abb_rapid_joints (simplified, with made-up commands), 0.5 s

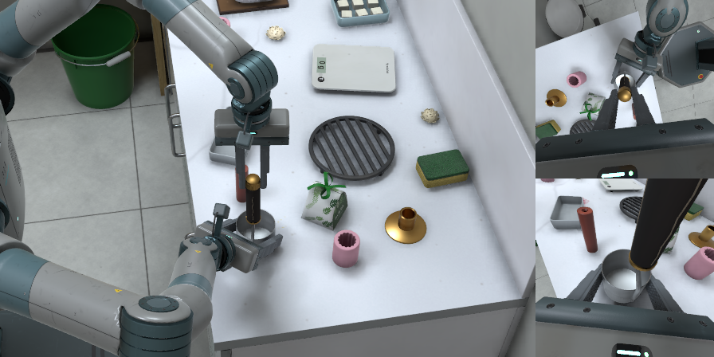R joints -66 138 42 129 4 -25 99, 599 -87 25, 52 63 -58, 77 -64 0, 79. L joints 138 -11 -131 71 -25 73 134, 584 -122 231, 0 -1 -100, -99 14 0, 28. Torso joints 548. Camera 438 -1201 1495, 10 65 -76, 99 -15 1
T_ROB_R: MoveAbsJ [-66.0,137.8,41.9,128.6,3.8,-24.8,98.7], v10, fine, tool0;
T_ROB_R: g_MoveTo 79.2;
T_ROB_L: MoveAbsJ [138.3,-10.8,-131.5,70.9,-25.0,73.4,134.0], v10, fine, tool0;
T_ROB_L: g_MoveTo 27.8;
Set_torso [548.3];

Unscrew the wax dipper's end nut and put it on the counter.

T_ROB_R: MoveAbsJ [-66.2,137.8,42.1,128.6,3.6,-25.1,98.6], v10, fine, tool0;
T_ROB_R: g_MoveTo 69.2;
T_ROB_L: MoveAbsJ [133.6,-7.3,-122.6,70.6,-34.9,77.4,118.0], v80, fine, tool0;
T_ROB_L: g_MoveTo 40.8;
